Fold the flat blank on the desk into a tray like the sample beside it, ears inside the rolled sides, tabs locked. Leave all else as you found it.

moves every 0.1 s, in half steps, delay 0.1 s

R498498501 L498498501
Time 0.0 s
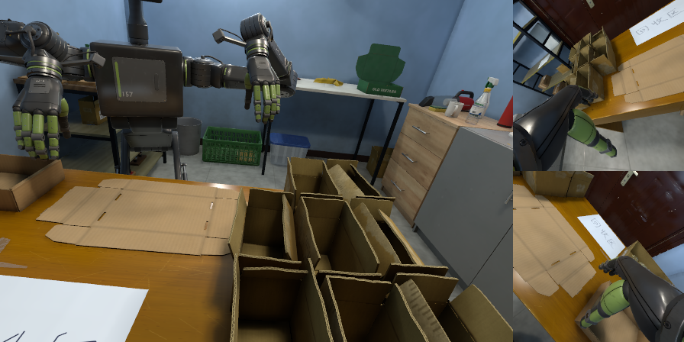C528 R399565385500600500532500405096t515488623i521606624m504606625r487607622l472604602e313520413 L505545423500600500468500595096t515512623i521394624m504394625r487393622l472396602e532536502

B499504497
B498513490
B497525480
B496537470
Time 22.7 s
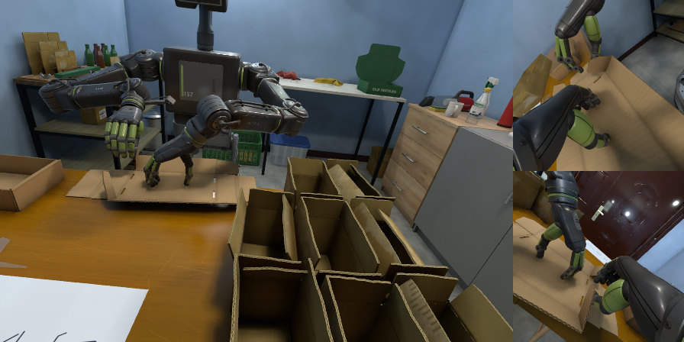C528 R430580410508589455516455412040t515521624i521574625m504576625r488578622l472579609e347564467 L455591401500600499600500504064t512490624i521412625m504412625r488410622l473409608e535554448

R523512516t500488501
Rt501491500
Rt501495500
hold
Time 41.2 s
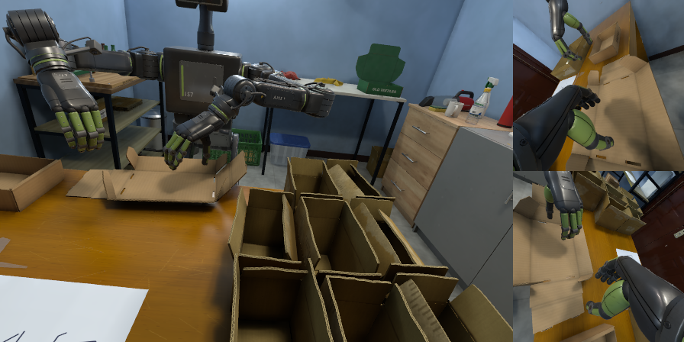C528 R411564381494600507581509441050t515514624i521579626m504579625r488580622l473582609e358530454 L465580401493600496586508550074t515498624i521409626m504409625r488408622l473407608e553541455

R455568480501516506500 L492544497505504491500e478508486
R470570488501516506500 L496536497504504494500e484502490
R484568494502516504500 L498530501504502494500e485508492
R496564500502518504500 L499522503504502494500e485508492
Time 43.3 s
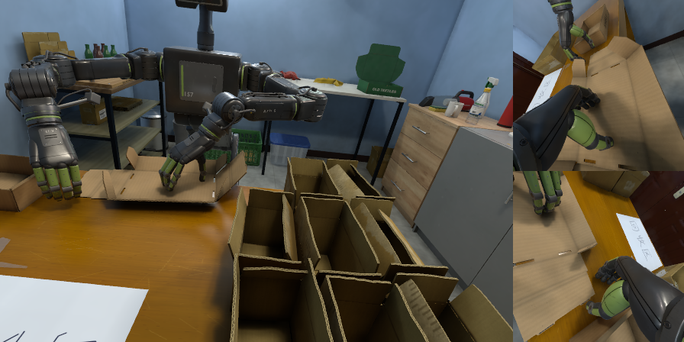C528 R405590379490599512566515426050t515514624i521579626m504579625r488580622l473582609e355541456 L464591400500600500588500547074t515498624i521409626m504409625r488408622l473407608e548544452

R499508503 L501508502
R499506503501500502500
Ri500501500 L501506502m500498501
R499504507
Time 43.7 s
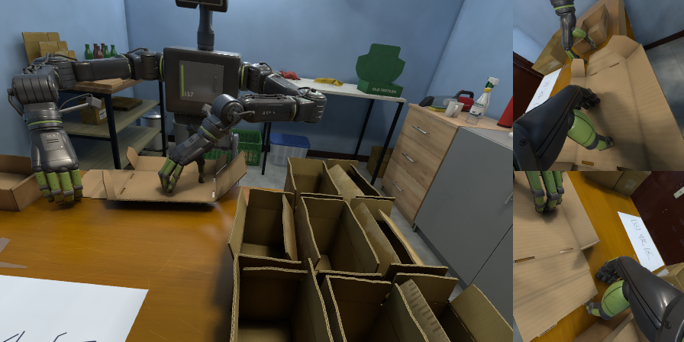C528 R405591379490599511566515426050t515514624i521578625m504579625r488580622l473582609e355542456 L463591400500600500588501547074t515498624i521409626m504410625r488408622l473407608e548544452

R498504514 L501504502
R495504522i501501500 Lm500497501
R491504528
R490504529i501499500 Lt500499500
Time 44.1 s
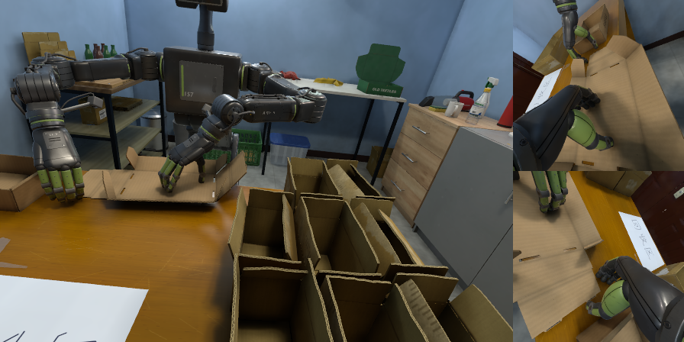C528 R404591383490599511565514426051t515514624i521582625m504579625r488580622l473582609e351542458 L463591400499600499588501547074t515498624i521409626m504410625r488408622l473407608e548544452

R491502527 L501502502m500496501
R492502526i501496500
R493502523503500501500i501496500 L503504501
Ri501496500
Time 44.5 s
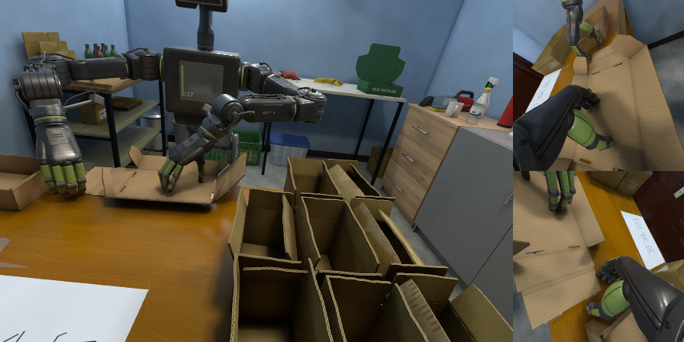C528 R402591387490599511565515426051t515514624i521581625m504579625r488580622l473582609e348542462 L463591400499600500588501547074t515497624i521409626m505408625r488408622l473407608e548544452

R499502507i500496500
hold
Ri500497501 Lm499499500
R501498506500498500500t500498500i500500501m500503500r500502500l500503500
R502482519494494492500 L503510501m499500500
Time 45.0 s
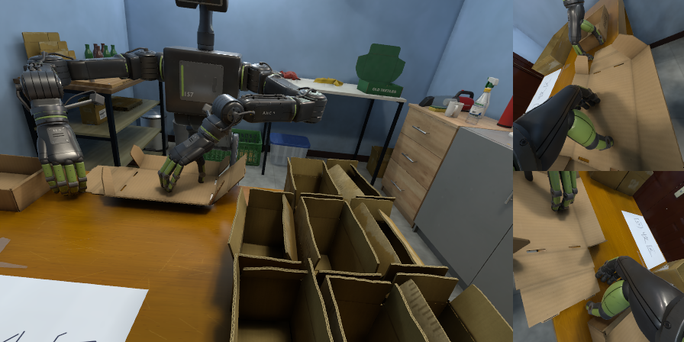C528 R402591388490599511565515426050t515514624i521579626m504579625r488580622l473582609e347542462 L463591400499600499588501547074t515497624i521409626m504407625r488408622l473407608e548544452

R503464534488488484500 L503516501t500501500
R501460548484484481500i501500499
R498472556482484480500i500501499 L504516503t500499500
R495484560483484479500 Lt500498500m500500501
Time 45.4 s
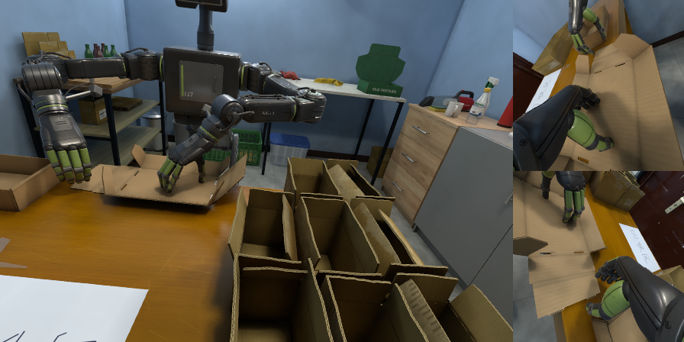C528 R402585395501600501573500431054t515512624i521580626m504582625r488582622l473585609e337543473 L463591400499600499588501547076t515499624i521409626m504407625r488408622l473407608e548544452

R494494563483484479500 Lm500501501
R495502560483484479500i500501500
R495512558483484479500
R494526547484484481500 Lt500497501
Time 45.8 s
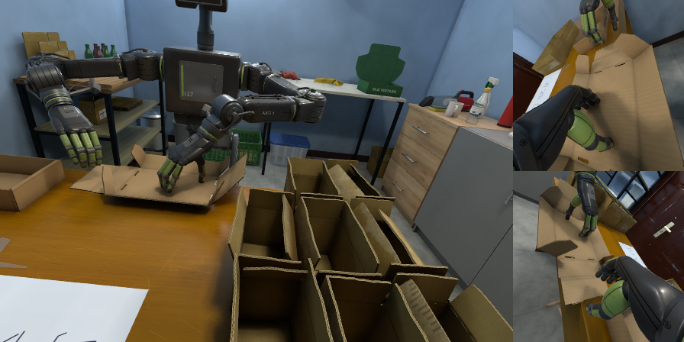C528 R402584408517598488579479442055t515512624i521581625m504582625r488582622l473585609e328546489 L463591400499600499588501547076t515499624i521409626m504408625r488408622l473407608e548544452

R496536533484486481500
R503540516488488484500 Lt501496501
R512536501491492486500 Lt501497500
R526522490494492487500 Lt501492500i500502500m500502500
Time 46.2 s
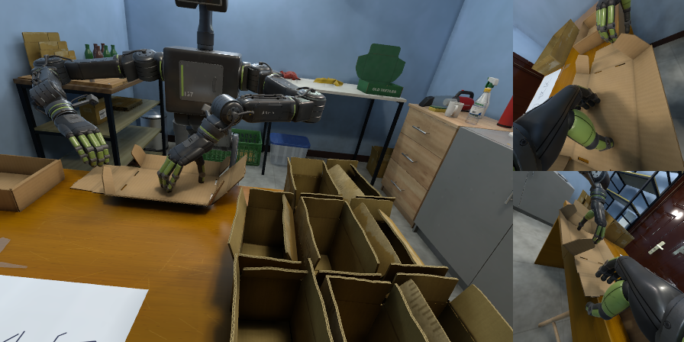C528 R402591414532593481580463453055t515512624i521582625m504582625r488582622l473585609e326550495 L463591400500600499588501547076t515499625i521409626m504408625r488408622l473407608e548544452

R535506485495494489500t500506500i500494500m500494500r500494500l500493500 Lt501486500i500506500m500504500
R526484490498496496500t500504500i500498500m500499500l500494500e507498481 Lt501483500i500508500m500505500
R515464495502498504500t501516498i500492499m500496499r500495500l500495500 Lt501487500i500505500
R518448496504500509500t502529494i499487498m500494499 Lt500493500i500502500m500502500
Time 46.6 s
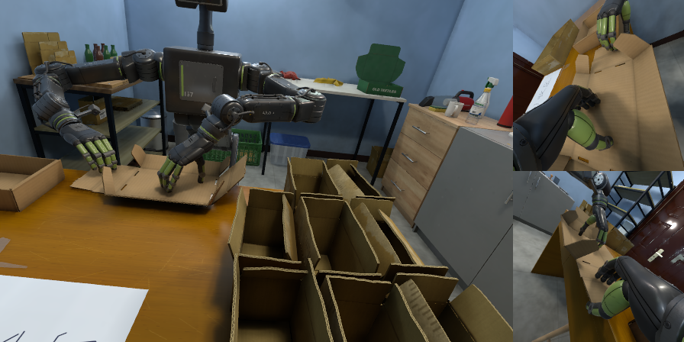C528 R407590411537591480580458457046t515517624i521577625m504579625r488577622l473578609e327551491 L463591400500600500588500547066t515493624i521413625m504411625r488408622l473407608e548544452

R526444494505500511500t503537489i499482497m500491498 Lt500498500i500500501
R538446495508500512500t503527490 Lt500501500i500499500m500499500
R546454498508500512500t502519493i500487497m500489498r500491500l500491500 Lt500502501i500498500
R553464499506500513500t498474508i501509503m500500502r500494500l500495500 Lt500503501m500498501
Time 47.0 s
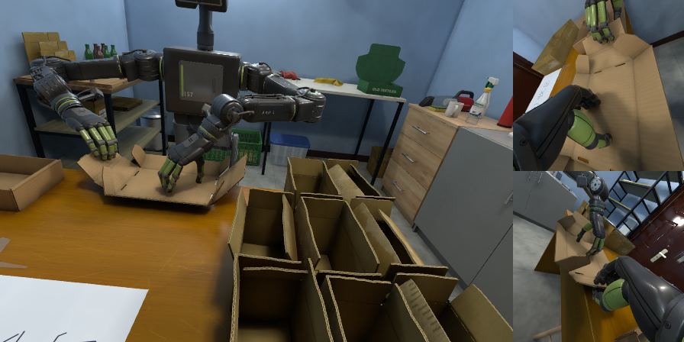C528 R413580411530594484583466455005t517545617i520562623m504570623r488576622l473578609e330547484 L463591400499600500588501547065t515492624i521413626m504411625r488408622l473407608e548544452

R555472500505500511500t498469508i501513504r500495499l500494500 Li500497500
R561480502t499470505i501512503r500498499 Lt500503500
R563488501t501484501i500503500r500501500l499500500e526490461 Lt500503500
R562494499t502494500i500499499l500501500e525488464 Lt500504500
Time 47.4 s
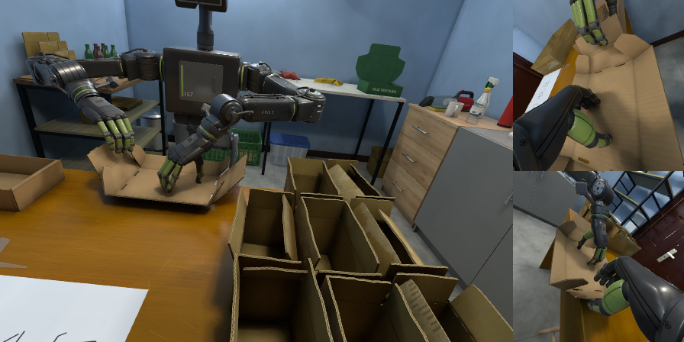C528 R424575411524596487585472454044t513513625i521572626m504570625r488570621l473572609e335544475 L463591400500600500588500547067t515493625i521410626m504411625r488408622l473407608e548544452

R557500499t502501500e527496465
R551506500t503507500
R540506501t503510500 Li500499500
R525504501t503512499 L506518504
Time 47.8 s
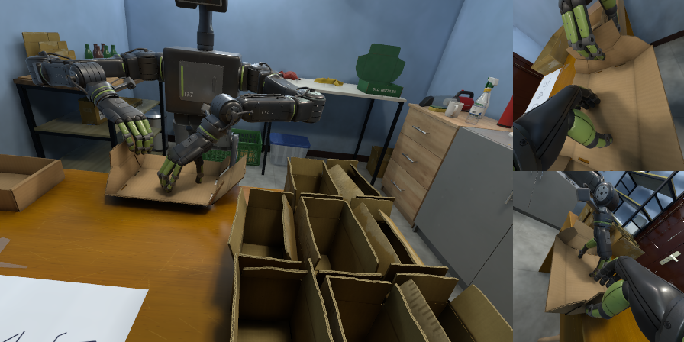C528 R436576411524596487585473454044t514511625i521571625m504571625r488571622l473573609e341544469 L463591400500600500588500547067t515493625i521410626m504411625r488408622l473407608e548544452

R507494501t502512499
R485466505t501511498i500496499m500497499r500494500
R464438508
R451430513t501509499i500495500m500496500r500494500
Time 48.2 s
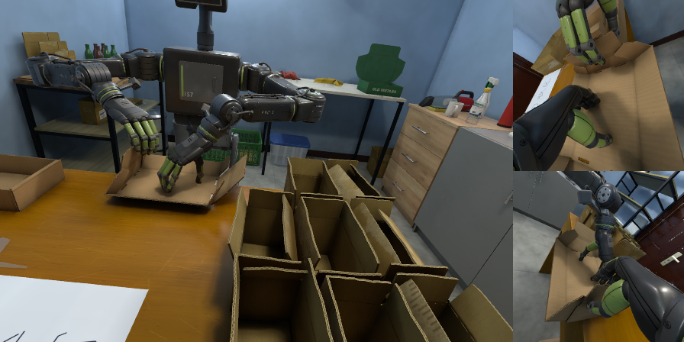C528 R435571412524596487585472454034t515520624i521568625m504569625r488568622l473573609e339542470 L463591400500600500588500547068t515493625i521409626m504411625r488408622l473407608e548544452

R449434509t501505499 L505516502
R467454491t500494502i500508503m500508502r500508502l499508501 L498506492
R490472469503502501500t499475502i500524503m500522503r499528503l499521498 L493498477
R505482455503508501500t500468500i500536499m500535500r500535501l499526494 L495496452
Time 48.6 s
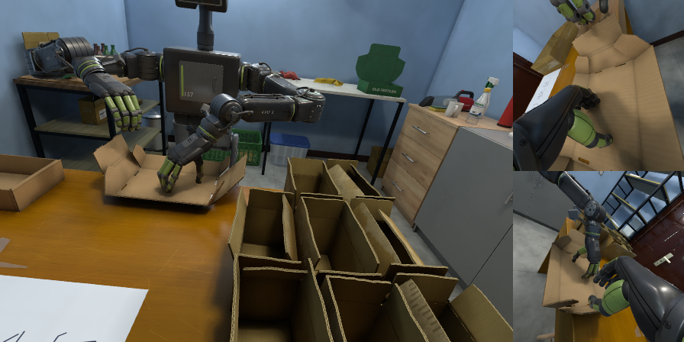C528 R426560411524596486584472454036t515520625i521571627m504572626r487570623l472579610e337539473 L462591399500600500588500547070t515495625i521409626m504411625r488408622l473407608e546544451

R511486453501516502500t500473497m500527499l500520493e523482474 L500496436t500502500m500497500
R511490453501522502500i500516496m500517497r501516497l500511495e525478473 L504496434
R513494454502524504500r500509498 L506494444498498501500t500508500i500493500m500492500r500493500l500494498
R516500455504526503500 L508480474491486504500t500515498i500485499m500485500r500486500l499489495
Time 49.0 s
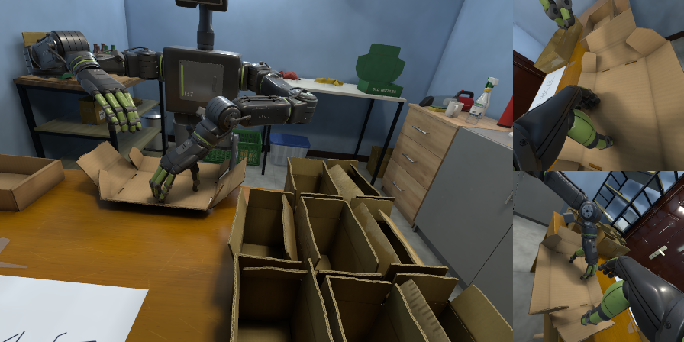C528 R428558400522597486578474443096t515489623i521604624m504605625r488604623l472603603e342535467 L462590385500600500588500547075t515498625i521409626m504408625r488408622l473407608e537545447

R520504453501526502500t500499500m500501500 L510460502482476509500r500486499l499490495
R521510457501526502500 L512448521479470512500r500490499l499493496
R520514459502524504500 L511448528481470511500r500497500
R519520460502524504500 L512448530481470511500e548474526
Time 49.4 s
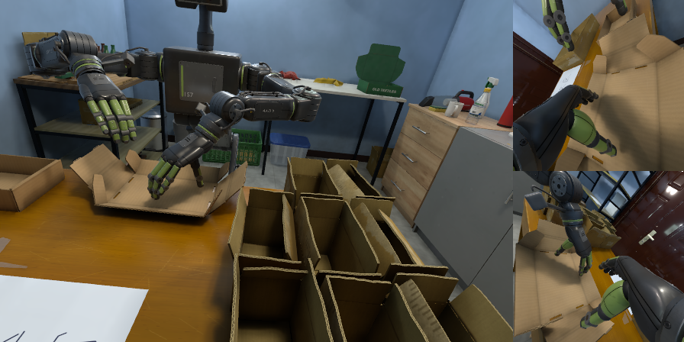C528 R432560390517597484566477429096t515488623i521606624m504606625r487607622l472604602e349533460 L464582385494599488578512562096t515512623i521396625m504394625r488392621l472398603e548541452

R518526463504526503500 L512450530482470513500
R518528467504526503500 L513452532482470513500r500501500
R517530470502524504500e532500478 L512454534481472511500
R516532473501524502500e531498481 L513456536481472511500
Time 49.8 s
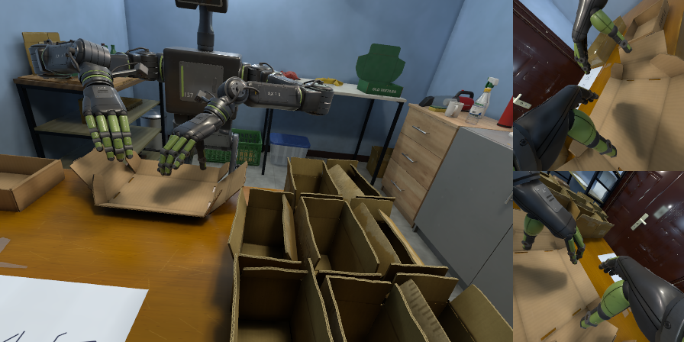C528 R435566382512598485552481417096t515488623i521606624m504606625r487607622l472604602e357534455 L466572391490595472561528574096t515512623i521396625m504394625r488393622l472398604e556538457

R515532475501526502500e533504480 L515460537481470511500
R512534479502526504500e534512479 L515466540483470510500
R508532480502524504500e532508483 L514468542481470511500
R508536485504520503500 L512484543481470511500
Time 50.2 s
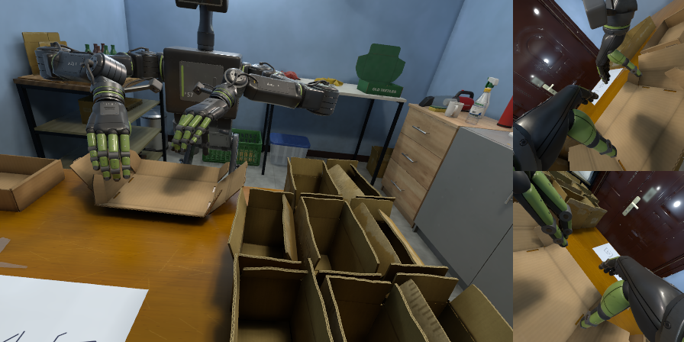C528 R438573376507599485536483408096t515488623i521606624m504606625r487607622l472604602e364535451 L470563398490589456540544580096t515512623i521396625m504394625r488393621l472398604e559540459

R509534487503516501500 L509494542481470511500
R510532489500508500500 L502508537481470511500
R511534490 L496524529483470510500
R511530490 L493528519483470510500
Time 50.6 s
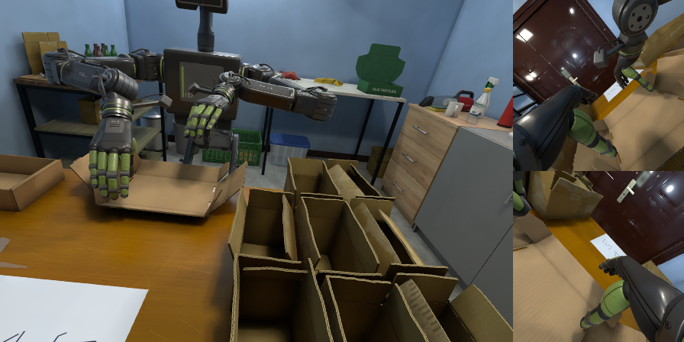C528 R440581373504599486527485405096t515488623i521606624m504606625r487607622l472604602e368538448 L471563406493581442517559579096t515512623i521396625m504393625r488393621l472398604e555547457

R510528493 L493524512482472509500
R505516497 L495514507489482505500
L496504502496494502500
hold
